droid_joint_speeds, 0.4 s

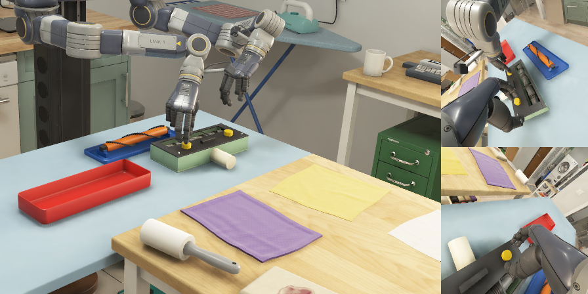R joints 3 95 -97 56 63 -100 109, 619 -86 88, 0 0 -100, 52 -86 0, 43, tips 15 19 124, 24 77 126, 6 77 125, -10 40 66, -21 39 59. L joints 26 82 -56 55 95 -93 -57, 587 124 141, -1 0 -100, -8 100 0, 42, tips 15 -20 124, 24 -77 126, 6 -77 125, -10 -40 66, -21 -39 59. Torso joints 525. Base. Camera 1862 -1254 768, -64 67 -38, 70 71 7

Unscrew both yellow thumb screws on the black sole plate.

[0.00, 0.00, 0.00, 0.00, 0.00, 0.00, 0.00, 0.47, 0.000, 0.000, 0.000, 0.000, 0.000, 0.000, 0.000, 0.000, 0.000, 0.000, 0.000, 0.000, 0.000, 0.000, 0.000, -0.74, 0.14, -0.04, -1.24, 0.01, -0.18, -1.17, 0.48, 0.000, 0.000, 0.000, 0.000, 0.000, 0.000, 0.000, -0.003, 0.000, 0.000, 0.000, 0.000, 0.000, 0.000, 0.000, 0.000, 0.000, 0.000, 0.000]
